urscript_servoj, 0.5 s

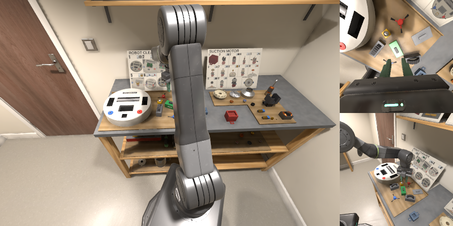R joints -38 41 71 0 68 -26, 544 289 170, 0 0 -100, 90 -44 0, 28. Torso joints 491. Base. Camera -95 32 683, 63 26 -73, 38 -92 0
servoj([-0.6554, 0.7193, 1.2446, -0.0026, 1.1810, -0.4618])
rq_move(189)
set_torso([0.491])
set_base([0.000, 0.000, 0.0000])

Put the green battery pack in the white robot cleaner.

servoj([-0.6528, 0.7784, 1.2879, 0.0031, 1.0748, -0.8214])
set_base([0.000, 0.000, -0.0001])
